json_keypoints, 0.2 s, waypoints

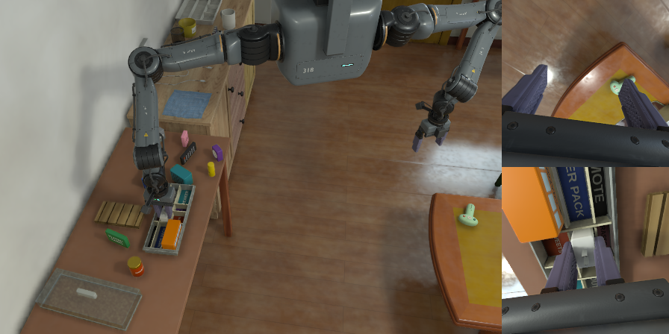R 290 -615 722, 0 0 -100, -31 -95 0, 26. L 187 399 746, 0 0 -100, -14 99 0, 94. Base. Camera 1256 -470 1974, -66 11 -74, 19 98 -2
{"right": {"points": [290.6, -614.7, 842.1, 297.2, -593.2, 722.1, 283.1, -636.8, 722.2]}, "left": {"points": [187.3, 398.9, 865.7, 179.1, 455.1, 745.6, 195.4, 342.3, 745.7]}, "base": [0.0, 0.0, 0.000]}

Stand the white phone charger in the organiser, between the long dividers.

{"right": {"points": [290.7, -614.7, 840.9, 296.8, -594.8, 720.8, 283.8, -635.1, 721.0]}, "left": {"points": [187.1, 398.8, 865.6, 179.0, 455.0, 745.5, 195.2, 342.1, 745.7]}}
